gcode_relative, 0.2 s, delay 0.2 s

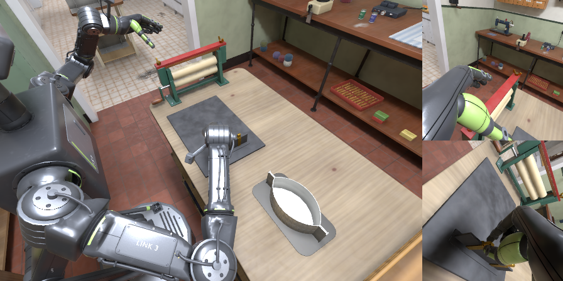R 475 -69 83, 34 4 -94, 0 100 5, 0, tips 15 37 125, 16 56 126, 6 44 73, -10 40 65, -22 39 59. L 453 339 349, 65 -36 -67, -59 -79 -16, 96, tips 15 12 123, 21 -106 124, 4 -106 125, -13 -107 122, -28 -104 102. Base. Camera 255 -518 691, 26 60 -76, 87 -49 -9

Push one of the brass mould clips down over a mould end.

T1 G91 G1 X-0.1 Y0.0 Z2.5
T1 M100 (middle) 0.0 0.1 -1.4
T1 M100 (ring) 0.0 0.5 -0.9
T1 M100 (little) -0.4 0.1 -1.2
